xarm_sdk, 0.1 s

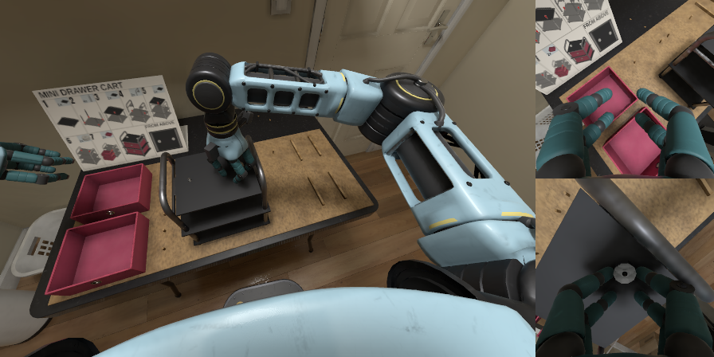R 416 19 229, 0 0 -100, -67 -74 0, 25, tips 19 -20 131, 19 21 131, -19 21 131, -19 -19 131. L 469 409 278, 47 -33 -82, -58 -82 0, 30, tips 19 22 131, 19 -24 131, -19 -23 131, -19 22 131. Base. Camera 124 -12 592, 56 -11 -82, -19 -98 0
right.set_servo_cartesian([415.9, 18.9, 228.6, 179.9, -0.1, -42.2])
right.set_gripper_position(194)
right.move_thumb(18.6, -20.5, 131.3)
right.move_index(18.6, 21.2, 131.1)
right.move_middle(-18.6, 20.6, 130.8)
right.move_ring(-18.6, -19.2, 131.0)
left.set_servo_cartesian([469.1, 409.1, 277.7, -179.9, -35.1, -35.2])
left.set_gripper_position(227)
left.move_thumb(19.0, 22.4, 131.3)
left.move_index(18.6, -23.6, 131.4)
left.move_middle(-18.6, -23.0, 131.2)
left.move_ring(-18.6, 22.4, 130.6)
base.move(0.0, 0.0, 0.0)

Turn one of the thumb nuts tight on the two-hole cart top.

right.set_servo_cartesian([415.8, 18.7, 228.6, 179.9, -0.1, -42.2])
right.set_gripper_position(62)
right.move_thumb(18.6, -9.5, 127.3)
right.move_index(18.6, 4.2, 125.1)
right.move_middle(-18.6, 5.6, 125.8)
right.move_ring(-18.6, -4.2, 125.0)
left.set_servo_cartesian([469.0, 408.9, 277.8, -179.9, -35.1, -35.2])
left.set_gripper_position(226)
left.move_thumb(19.0, 22.6, 131.3)
left.move_index(18.6, -23.1, 131.5)
left.move_middle(-18.6, -23.6, 131.3)
left.move_ring(-18.6, 22.6, 130.6)
